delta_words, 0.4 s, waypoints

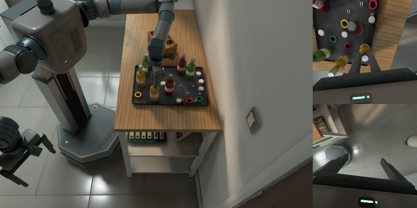R -403 791 287, 0 100 0, -45 0 -90, 128. L 26 928 829, 0 100 0, 28 0 -96, 28. Base. Camera 1941, 3 80 59, 100 -4 0

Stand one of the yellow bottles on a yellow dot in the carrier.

R right 0 tipaway 0 L up 11 tipaway 0 close 13 B500500500
